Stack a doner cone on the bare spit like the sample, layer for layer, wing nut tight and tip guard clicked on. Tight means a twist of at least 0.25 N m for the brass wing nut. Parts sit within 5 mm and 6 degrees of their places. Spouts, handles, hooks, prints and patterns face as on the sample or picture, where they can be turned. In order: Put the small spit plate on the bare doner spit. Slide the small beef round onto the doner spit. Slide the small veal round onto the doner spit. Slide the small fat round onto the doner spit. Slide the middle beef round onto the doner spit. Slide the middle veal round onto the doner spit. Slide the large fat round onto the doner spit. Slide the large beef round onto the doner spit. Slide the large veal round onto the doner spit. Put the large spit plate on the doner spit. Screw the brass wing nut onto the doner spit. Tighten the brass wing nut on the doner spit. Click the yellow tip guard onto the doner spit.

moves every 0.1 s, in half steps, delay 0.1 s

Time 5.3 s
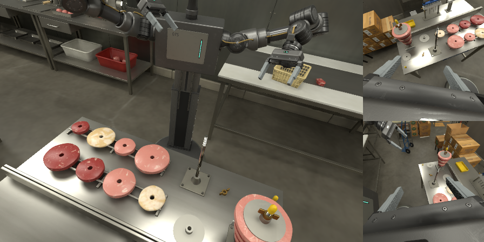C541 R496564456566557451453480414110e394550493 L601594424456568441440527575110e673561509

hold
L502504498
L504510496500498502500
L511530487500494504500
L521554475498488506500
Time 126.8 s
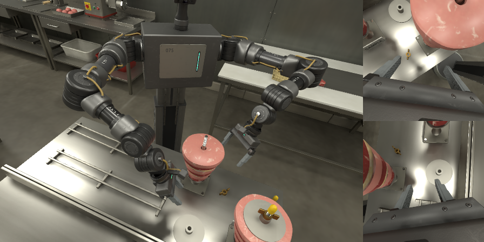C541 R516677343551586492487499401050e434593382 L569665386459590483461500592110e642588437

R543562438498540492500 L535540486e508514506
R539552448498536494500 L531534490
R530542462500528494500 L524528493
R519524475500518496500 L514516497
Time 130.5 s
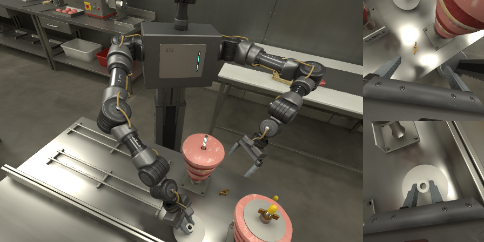C541 R527703326550582473452500412029e453617385 L578676382460590483461500592110e644593439

R485430513500494500500
R475414523500492500500
R466402530500490498500
R462394536502488498500
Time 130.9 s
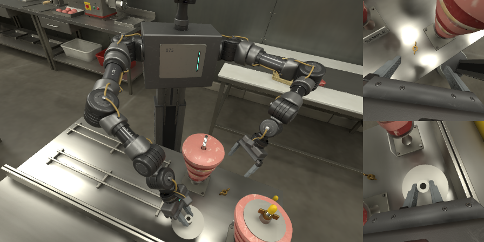C541 R523688329551582474455500411029e444607382 L578676382459590483461500592110e644593439

R462394540502486500500
R466392542502486500500
R470394544500486500500
R473394551500484500500e449424515
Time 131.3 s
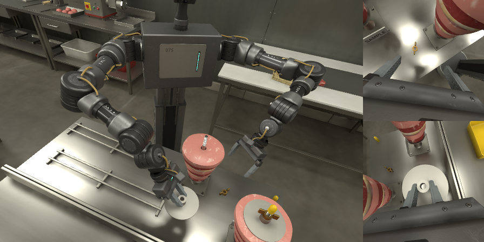C541 R516666337554582479463501407029e430592383 L578676382459590483461500592110e644593439

R477396557500482500500
R483398565502482500500
R488404575502482500500
R498414584502482500500
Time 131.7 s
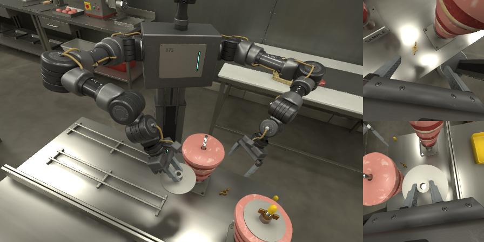C541 R512646350556582486474500403029e419578387 L578676382459590483461500592110e644593439

R503424592500482500500
R511434599500484500500
R517442603502484500500e493456516
R517458593502488500500e501462512
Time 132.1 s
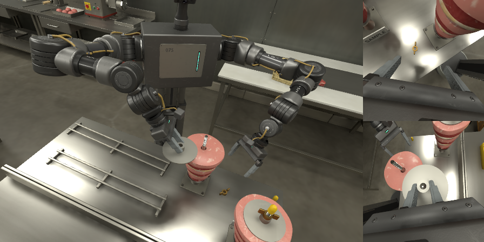C541 R513631368557582492486500401029e414568391 L578676382459590483461500592110e644593439

R518470577502490500500e506472508
R513484549
R507490524
R502496508500498498500
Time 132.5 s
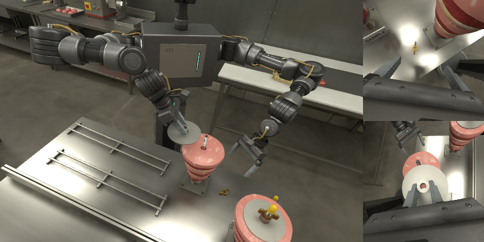C541 R516625382557582496491501400029e415562393 L578676382459590483461500592110e644593439

R500498504
hold
hold
hold
hold
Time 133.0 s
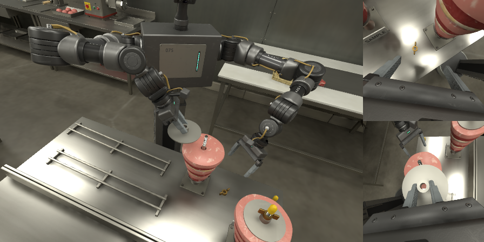C541 R516625383558582496492501400029e414562393 L578676382460590483461500592110e644593439

hold
hold
R508498500
R522498501
R546498500
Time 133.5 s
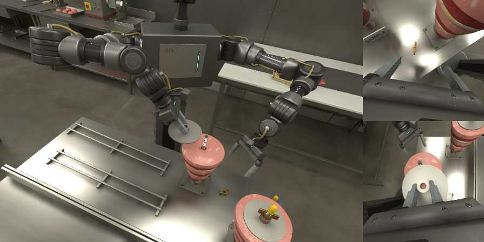C541 R517625382558582496492501400029e415562393 L578676382460590483461500592110e644593439

R566500497
R576500498
R572498498
R554498499
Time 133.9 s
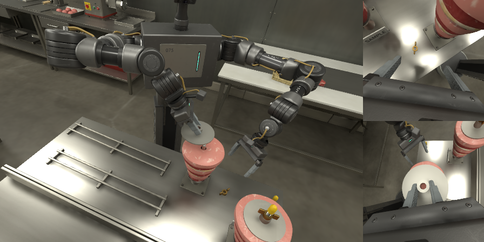C541 R530625382557582496492501400029e427561390 L578676382460590483461500592110e644593439

R536498500
R518502499
R506510500
R500520500e504504498
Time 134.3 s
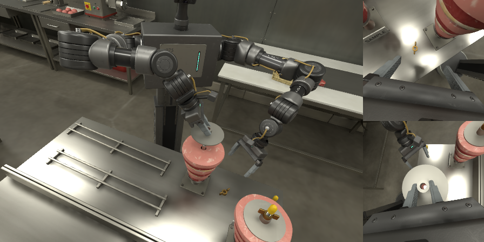C541 R537626381557582496492501400029e435561388 L578676382460590483461500592110e644593439

R498524500e502506498
R498518500e502506498
R500512502e502510496
hold
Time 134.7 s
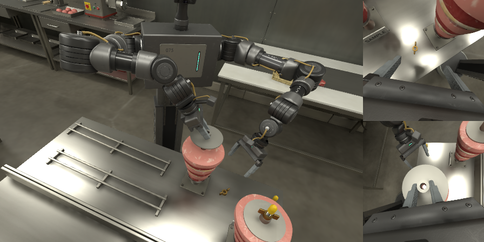C541 R537630381557582496492501400029e436563388 L578676382460590483461500592110e644593439

hold
hold
R498504500
R498514500
R498532500
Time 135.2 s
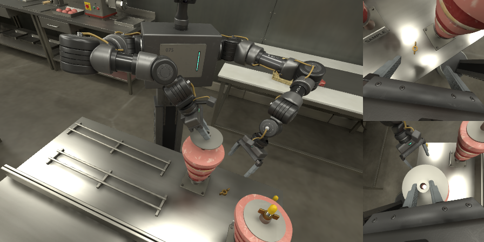C541 R537631381557582496492501400029e436564387 L578676382460590483461500592110e644593439

R498546500
R498554500
R500552500
R500540502
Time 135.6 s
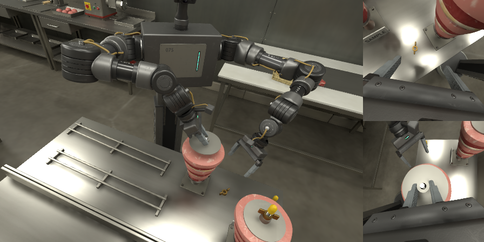C541 R537639381557582496492501400029e436570385 L578676382460590483461500592110e644593439

R500528502
R498516502
R500510502500500500521
hold
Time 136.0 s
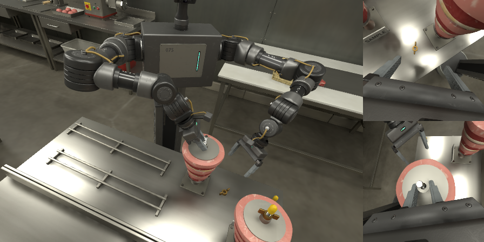C541 R537646381558582496492501400029e437575384 L578676382460590483461500592110e644593439

hold
hold
hold
R498500500
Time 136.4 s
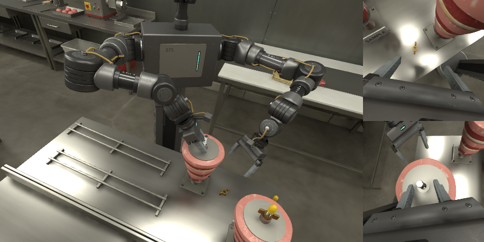C541 R537647382558582496492501400050e437575384 L578676382460590483461500592110e644593439

hold
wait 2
R498496500
R494490500
R484476501
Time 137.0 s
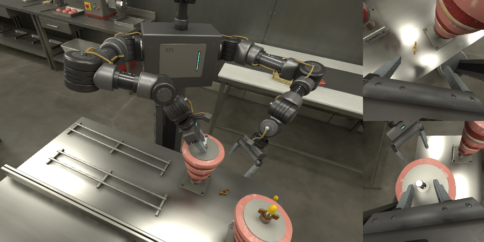C541 R537646381558582496492501400050e437575384 L578676382460590483461500592110e644593439

R474466503
R462462504 L498502498
R450468503 L496508496500498498500
R430486504500500502500e433486517 L495520490502496496500
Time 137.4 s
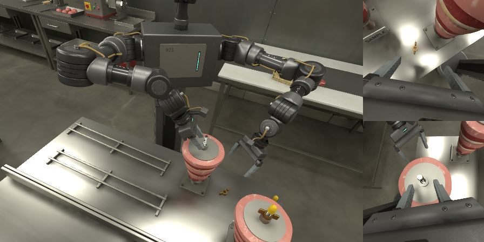C541 R532641382558582496492501400050e431571386 L578676382459590483461500592110e644593438

R412508505e417500520 L493530482504496494460
R406532505e411522519 L489542473504494492460
R410554503500498500500e415542518 L488548469505494490460
R430578502e435558511 L487548471505494490460
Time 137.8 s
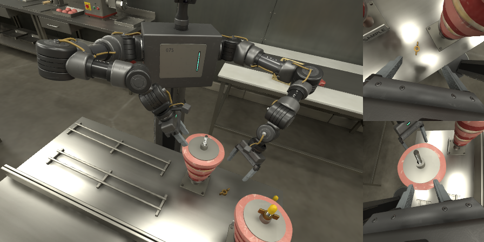C541 R516641383557582496492500400050e415571390 L576682379463592483458500591096e640595434

R454594504500498498500e458566506 L491546474503494490460
R474604505 L493540476502494492460
R486600505500500500500 L495534480502494494473
R490586505500502502500 L497522486502496496500
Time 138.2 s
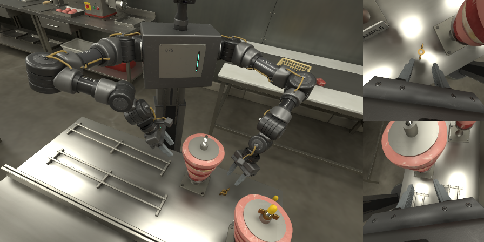C541 R505659384558581496493500400050e405584391 L574691373470594485455500589038e631600427

R494568506 L497516490500498496500
R496542504500502500500 L498508494500498498500
R500520502 L498504498
R500506500
